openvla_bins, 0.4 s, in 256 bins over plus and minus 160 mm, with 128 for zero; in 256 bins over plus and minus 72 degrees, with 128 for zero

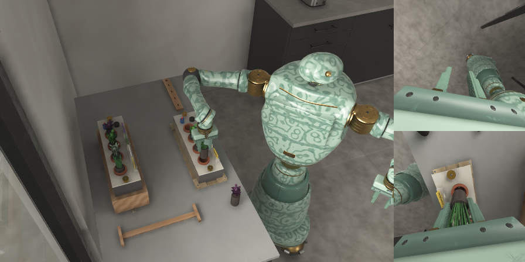R 34 77 1665, -1 69 73, -94 23 -23, 39. L 711 277 1390, 1 69 73, -84 -39 38, 38. Base. Camera 1438, 0 -69 -72

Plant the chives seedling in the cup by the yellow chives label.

127 146 147 128 128 128 67 128 128 128 128 128 128 87 128 128 128
